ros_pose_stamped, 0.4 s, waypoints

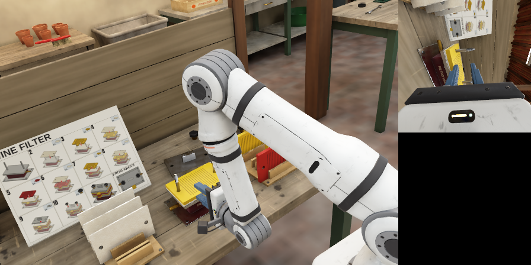R 192 -493 115, 8 -99 -12, -5 -12 99, 28. Base. Camera 498 213 771, -37 -78 -52, -86 49 -14
pose: {position: {x: 0.1918, y: -0.4934, z: 0.1147}, orientation: {x: 0.748, y: 0.009, z: 0.045, w: 0.662}}
gripper: {position: 0.0283}
base: {forward: 0.0000, left: 0.0000, turn_left: 0.000}

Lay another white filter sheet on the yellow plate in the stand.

pose: {position: {x: 0.2056, y: -0.4959, z: 0.2057}, orientation: {x: 0.806, y: -0.038, z: 0.108, w: 0.580}}
